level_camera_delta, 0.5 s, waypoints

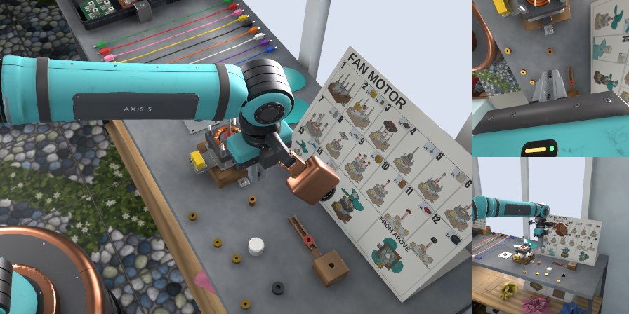R 42 780 522, 0 100 -1, 87 0 49, 11. Camera 926, 0 81 58, 100 0 0

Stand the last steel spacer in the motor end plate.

R461427648501500500489
